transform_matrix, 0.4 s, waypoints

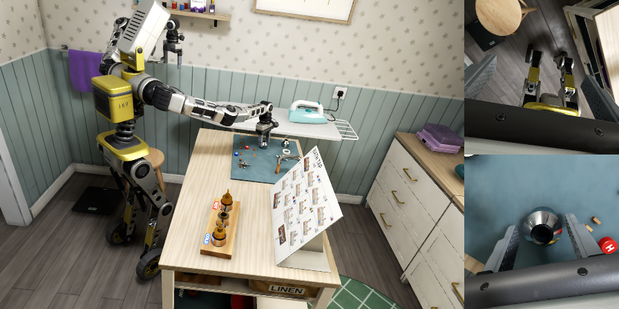R 575 -435 42, 0 -16 -99, -100 -3 0, 60. L 378 143 358, 0 0 -100, 0 -100 0, 110. Base. Camera -678 -1207 852, 66 52 -53, 67 -73 11
right matrix: 0.031 -1.000 0.002 0.575 -0.987 -0.031 -0.156 -0.435 0.156 0.003 -0.988 0.042; gripper: 0.060
left matrix: 1.000 0.000 0.000 0.378 0.000 -1.000 -0.001 0.143 0.000 0.001 -1.000 0.358; gripper: 0.110
base: 0.000 0.000 0.000

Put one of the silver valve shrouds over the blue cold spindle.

right matrix: 0.029 -1.000 0.005 0.575 -0.987 -0.029 -0.157 -0.436 0.157 0.000 -0.988 0.031
left matrix: 1.000 0.000 0.000 0.378 0.000 -1.000 0.000 0.143 0.000 0.000 -1.000 0.358
